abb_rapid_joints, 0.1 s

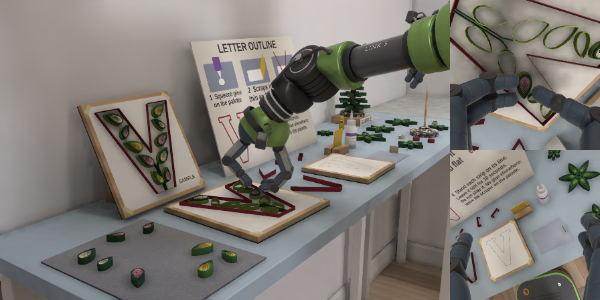R joints 13 -26 118 59 -63 66, 447 -189 205, 63 5 -78, -22 -95 -24, 126, tips 0 -75 146, 12 74 147, -12 74 147. L joints -3 -10 85 -41 -40 -120, 463 256 30, 14 5 -99, 83 55 14, 14, tips 0 16 130, 12 -15 131, -12 -15 131. Torso joints 799. Base. Camera -153 919 330, 70 -67 -24, -69 -72 -1
T_ROB_R: MoveAbsJ [12.5,-25.8,117.9,59.3,-63.2,66.4], vmax, fine, tool0;
T_ROB_R: g_MoveTo 126.1;
T_ROB_R: Set_thumb [0.0,-74.9,145.6];
T_ROB_R: Set_index [11.5,73.6,146.7];
T_ROB_R: Set_middle [-11.5,73.6,146.7];
T_ROB_L: MoveAbsJ [-2.7,-10.1,85.3,-40.6,-39.7,-119.5], vmax, fine, tool0;
T_ROB_L: g_MoveTo 14.0;
T_ROB_L: Set_thumb [0.0,16.1,129.8];
T_ROB_L: Set_index [11.5,-15.2,131.2];
T_ROB_L: Set_middle [-11.5,-14.8,130.9];
Set_torso [798.6];
Set_base [0.0,0.0,0.0];

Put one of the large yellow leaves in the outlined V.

T_ROB_L: MoveAbsJ [-2.2,-14.2,90.5,-48.3,-36.6,-113.4], vmax, fine, tool0;
T_ROB_L: g_MoveTo 21.1;
T_ROB_L: Set_thumb [0.0,19.9,129.8];
T_ROB_L: Set_index [11.5,-18.1,131.2];
T_ROB_L: Set_middle [-11.5,-17.9,130.9];
Set_base [0.0,-0.1,0.0];
